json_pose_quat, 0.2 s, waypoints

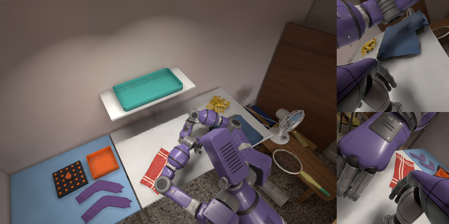R 546 -165 74, 0 0 -100, -7 100 0, 34, tips 15 22 124, 21 71 125, 4 71 125, -13 72 122. L 442 -164 74, 0 1 -100, -7 100 1, 33, tips 15 -23 124, 21 -70 125, 4 -71 125, -13 -72 121. Base. Camera 50 533 1329, 46 -49 -74, -75 -66 -3
{"right": {"position": [0.546, -0.165, 0.074], "rotation": [0.002, 0.035, -0.999, 0.000], "gripper": 0.034, "thumb": [0.015, 0.022, 0.124], "index": [0.021, 0.071, 0.125], "middle": [0.004, 0.071, 0.125], "ring": [-0.013, 0.072, 0.122]}, "left": {"position": [0.442, -0.164, 0.074], "rotation": [0.001, -0.033, 0.999, 0.003], "gripper": 0.033, "thumb": [0.015, -0.023, 0.124], "index": [0.021, -0.070, 0.125], "middle": [0.004, -0.071, 0.125], "ring": [-0.013, -0.072, 0.121]}, "base": [0.000, 0.000, 0.000]}

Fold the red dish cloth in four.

{"right": {"position": [0.548, -0.162, 0.073], "rotation": [0.003, 0.035, -0.999, 0.001], "gripper": 0.033, "thumb": [0.016, 0.022, 0.124]}, "left": {"position": [0.444, -0.162, 0.073], "rotation": [0.000, -0.033, 0.999, 0.002], "gripper": 0.032}, "base": [0.024, 0.017, 0.048]}
